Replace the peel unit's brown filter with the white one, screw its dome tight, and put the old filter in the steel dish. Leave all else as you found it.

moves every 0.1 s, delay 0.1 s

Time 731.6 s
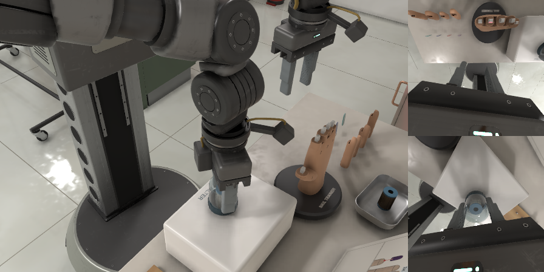C542 R514626355500600500512500401046e462529334 L550604403500600500419500441044e582517453

R499500500500564500500
R499500500500564500500e500510496
R499500500500564500500
R499500500500563500500
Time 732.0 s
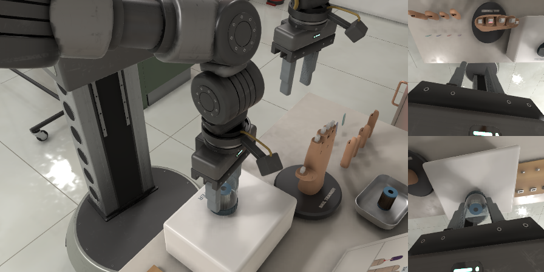C542 R514626355500600500433500426046e462533332 L550604403500600500419500441044e582517453

R499500500500563500500e500502499
R499500500500563500500e501498501
R500500500500563500500
R500501500500564500500e500501500
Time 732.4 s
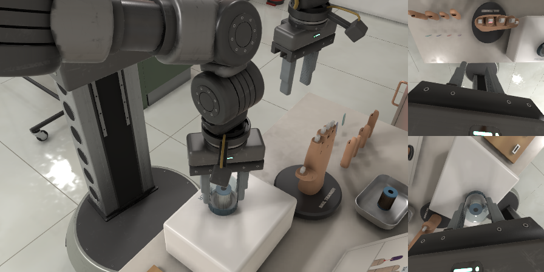C542 R514626355500600500400500501046e462535332 L550604403500600500419500441044e582517453

R499500500500563500500e500498501
R499500500500554500500
R499500500500542500500
R499500500500531500500
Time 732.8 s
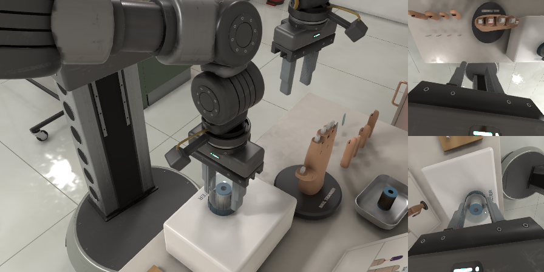C542 R514626355500600500429500570046e462535331 L550604403500600500419500441044e582517453

R500500500500525500500e500501500
R500500500500520500500e500496502
R500500500500516500500e500490504
R500500500500510500500
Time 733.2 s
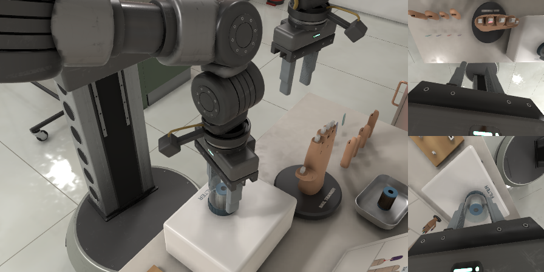C542 R514626355500600500454500589046e462536331 L550604403500600500419500441044e582517453

R499500500500506500500
hold
hold
hold
R499500500500502500518
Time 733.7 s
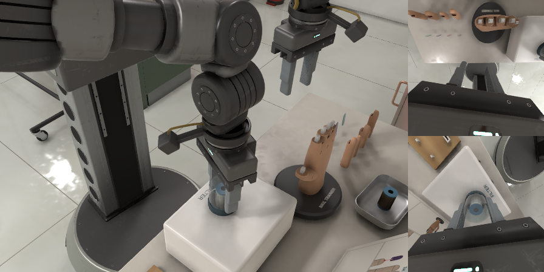C542 R514626355500600500458500591046e462534332 L550604403500600500419500441044e582517453

hold
hold
hold
R501498500500501500500
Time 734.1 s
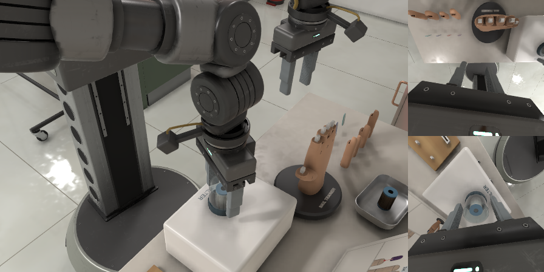C542 R513626355500600500460500591064e462534332 L550604403500600500419500441044e582517453

R501493500
R500486500
R499478500
R498473499500500500507
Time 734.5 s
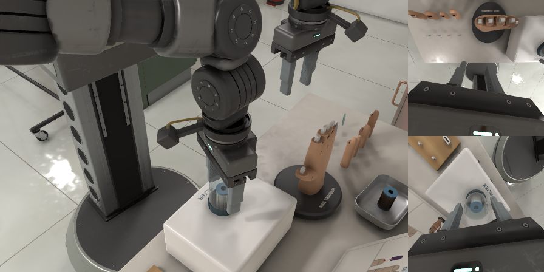C542 R514623355500600500460500592064e461533332 L550604403500600500419500441044e582517453

R496470497
R490470491500500500521e483477501
R479473481e471471499
R469478472500500500518e461474494
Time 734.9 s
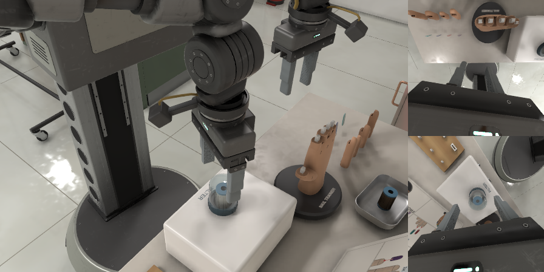C542 R511612353500600500460500592085e457525333 L550604403500600500419500441044e582517453

R462483466e456484488
R462487465500500500509e456492486
R465491468e460496487
R471494474500500501504e468497491
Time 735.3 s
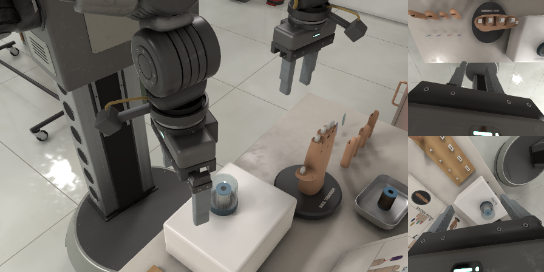C542 R497606340500600500460500592107e441518329 L550604403500600500419500441044e582517453

R479496482
R488498489
R495498495500500500500
hold
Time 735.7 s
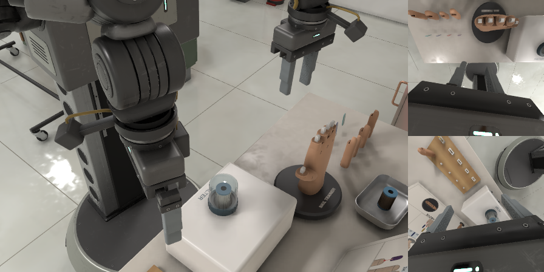C542 R489604334500600500460500592110e431517327 L550604403500600500419500441044e582517453

hold
hold
hold
hold
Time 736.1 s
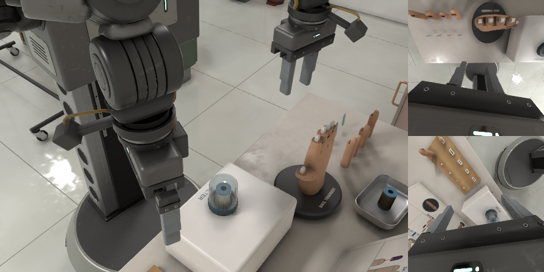C542 R489604334500600500460500592110e430517327 L550604403500600500419500441044e582517453

hold
hold
hold
hold
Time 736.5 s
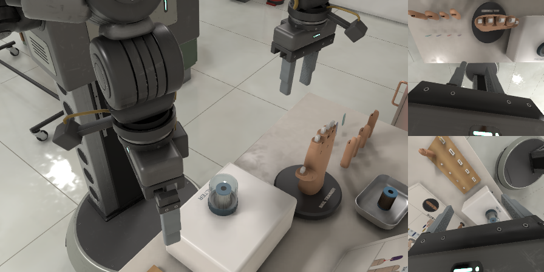C542 R489604334500600500460500592110e430517327 L550604403500600500419500441044e582517453

done
